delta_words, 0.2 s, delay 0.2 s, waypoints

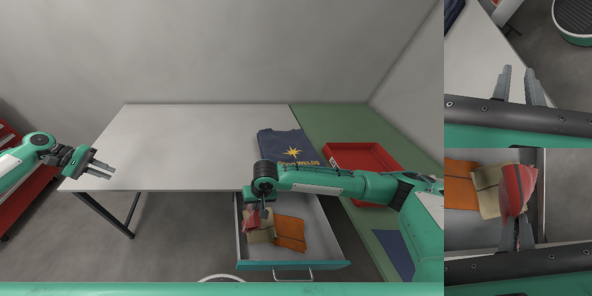R 129 609 285, 0 100 0, -100 0 -8, 4. L -420 498 362, 77 64 -4, -55 63 -55, 20. Base. Head 0 45. Camera 1470, 0 71 71, 100 0 0

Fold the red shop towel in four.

R left 7 down 22 away 5 ccw 1 tipleft 1 open 2 L away 1 cw 1 B500500500 E500500
